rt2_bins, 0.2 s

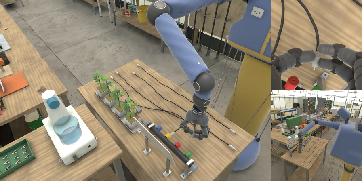R 723 87 943, 3 0 -100, -47 88 -1, 2, tips 0 -14 158, 15 10 160, -15 12 160. Base. Camera 1276 453 1849, -38 -63 -67, -81 58 -8

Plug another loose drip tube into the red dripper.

0 136 124 126 130 127 99 255 128 128 128 128 128 128 128 128 128 128 128 128
